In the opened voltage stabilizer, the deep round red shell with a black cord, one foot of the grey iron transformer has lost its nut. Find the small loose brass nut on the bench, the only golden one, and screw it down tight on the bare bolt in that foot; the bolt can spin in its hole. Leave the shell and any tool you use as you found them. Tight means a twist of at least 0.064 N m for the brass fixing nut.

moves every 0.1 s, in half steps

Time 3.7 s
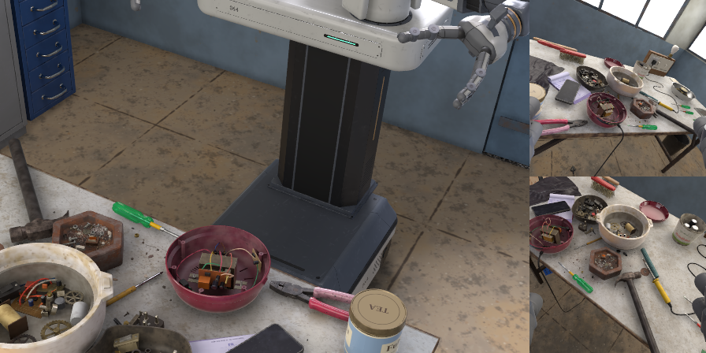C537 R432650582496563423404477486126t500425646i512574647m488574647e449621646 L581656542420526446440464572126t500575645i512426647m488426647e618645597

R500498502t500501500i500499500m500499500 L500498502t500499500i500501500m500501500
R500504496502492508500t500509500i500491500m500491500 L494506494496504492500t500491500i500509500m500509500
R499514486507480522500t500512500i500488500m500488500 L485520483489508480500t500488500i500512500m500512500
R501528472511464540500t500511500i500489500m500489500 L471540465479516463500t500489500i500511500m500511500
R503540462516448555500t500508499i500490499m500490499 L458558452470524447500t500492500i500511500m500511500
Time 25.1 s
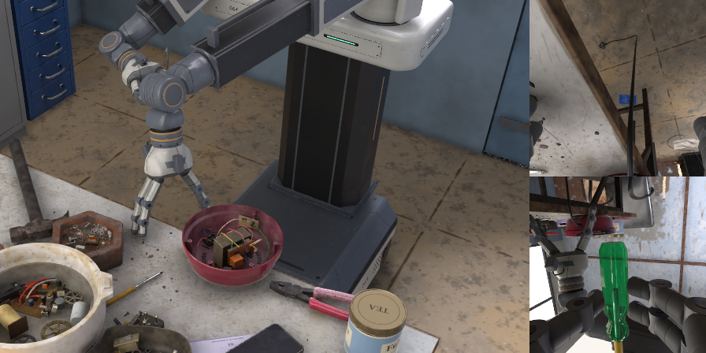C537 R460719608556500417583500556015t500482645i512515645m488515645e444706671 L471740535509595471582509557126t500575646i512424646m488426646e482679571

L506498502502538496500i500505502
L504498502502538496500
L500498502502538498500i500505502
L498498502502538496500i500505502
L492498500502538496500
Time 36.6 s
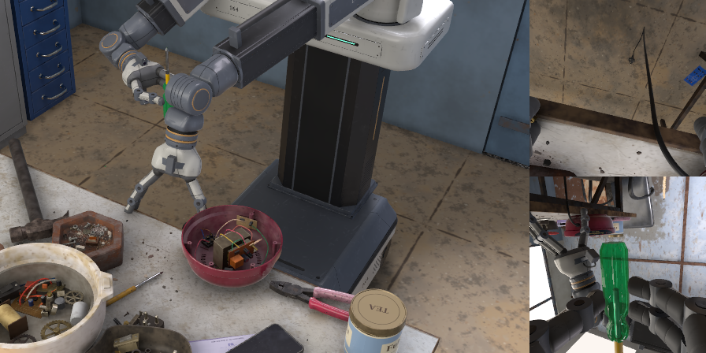C537 R460719608556500417583500556015t500483645i512515646m488515646e444706671 L468742538487595473595505470126t500576645i512426647m488424646e493680574

L500502500m500503501
L500498502m500503502
L500494500m500504502
L500488500
L498484498
L498484494
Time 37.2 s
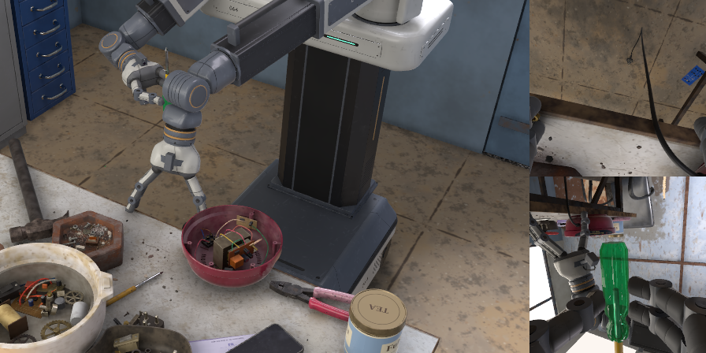C537 R460719608556500417583500556015t500483645i512515646m488515646e444706671 L468740538488596473595503470126t500576645i512427647m488428648e492679574

L498486494
L500490496
L500492498
Lm500499499
hold
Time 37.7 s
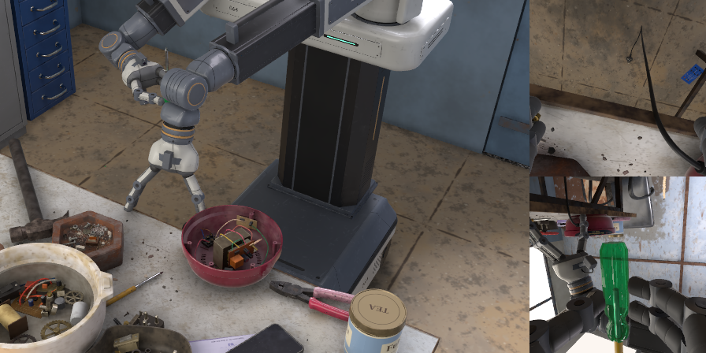C537 R460719608556500417583500556015t500483645i512515646m488515646e444706671 L467738537489596473596503471126t500576645i512427647m488428647e491677573

Li500499499
Lm500498499
hold
hold
hold
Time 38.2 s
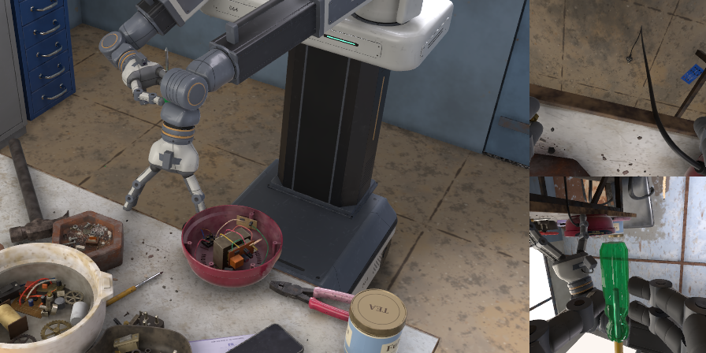C537 R460719608556500417583500556015t500483645i512515646m488515646e444706671 L467738537489596473596503471126t500576645i512426646m488426646e491677573

L500480506502496500500m500499500
L498460512506490500500
L499434518508484498500
L503424520510480498500
L525430515508476498500i500500501
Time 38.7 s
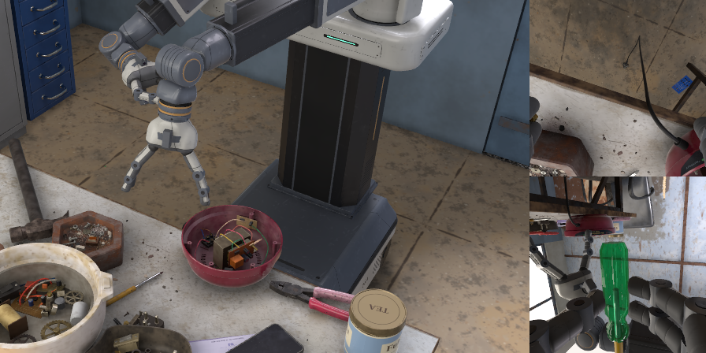C537 R460719608556500417583500556015t500483645i512515646m488515646e444706671 L468726540492597477598503482126t500576645i512426646m488425646e489668573

L550450506508470500500
L574468495506468500500m500501500
L586478491506466500500
L592484489504466500500
L594484489504466500500
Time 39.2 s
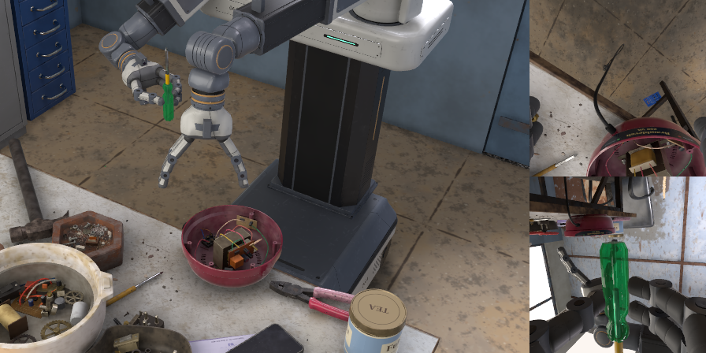C537 R460719608556500417583500556015t500483645i512515646m488515646e444706671 L487720539498598481599504511126t500576645i512426647m488426646e501660572

L594486487504468500500
Rm500485494 L591488485504468500500
L589496479504466500500
L589504473504466502500
L589508469504466502500
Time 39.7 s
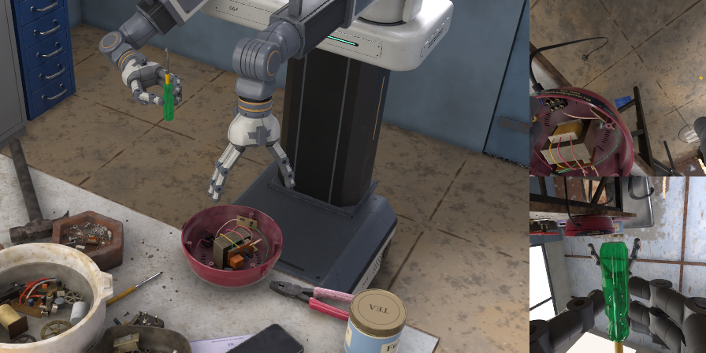C537 R460719608556500417583500556015t500483645i512515646m488515646e444706671 L510719534502599484592504539126t500576645i512426647m488426646e519659566

L587510469504466502500
L579512471504468502500
L567516473504472502500
L541526480502482500500
L518534487
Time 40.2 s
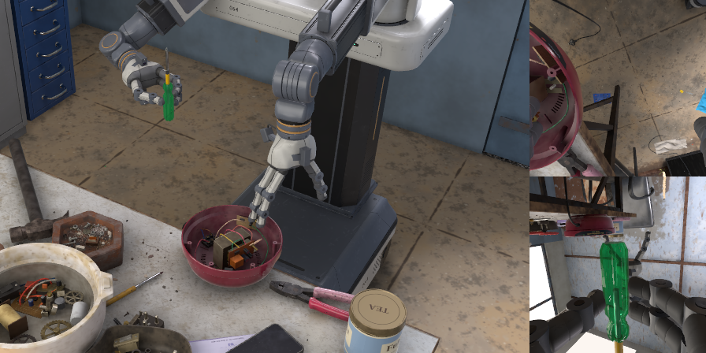C537 R460719608556500417583500556015t500483645i512515646m488515646e444706671 L525724527504599488581503559126t500576645i512426647m488426646e532662558

L502534494
L498524496
L498512498
hold
hold
hold
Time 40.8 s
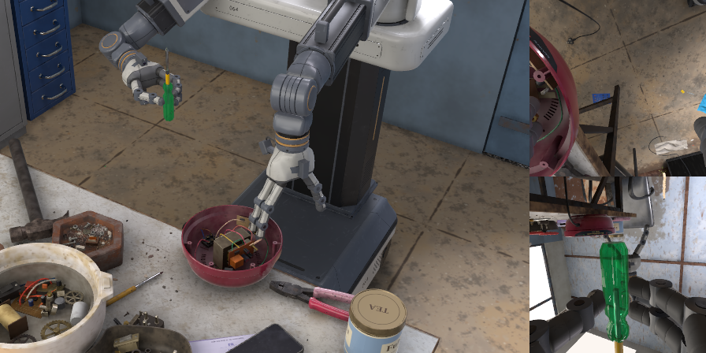C537 R460719608556500417583500556015t500483645i512515646m488515646e444706671 L525729526505599488581503558126t500576645i512426647m488426646e532667557

L496506502500498500500
L490514504500494500500
L488520506500492500500
L488518506500494500500
L494510504500496500500
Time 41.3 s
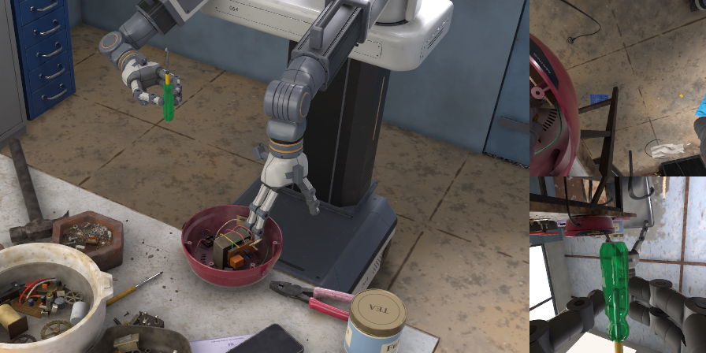C537 R460719608556500417583500556015t500483645i512515646m488515646e444706671 L523733527505599488578503562126t500576645i512426647m488426646e530670557

L498502502
hold
hold
L500502500
L498504500
L498508500
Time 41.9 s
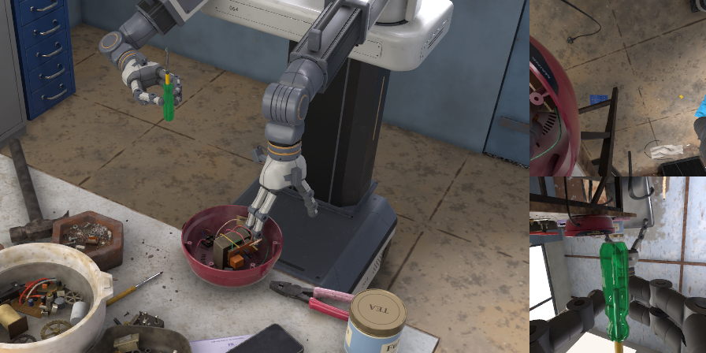C537 R460719608556500417583500556015t500483645i512515646m488515646e444706671 L522734527505599488578503562126t500576645i512426647m488426646e529672557

L498508502
L500508502
L500506502
L500504500
L500504500
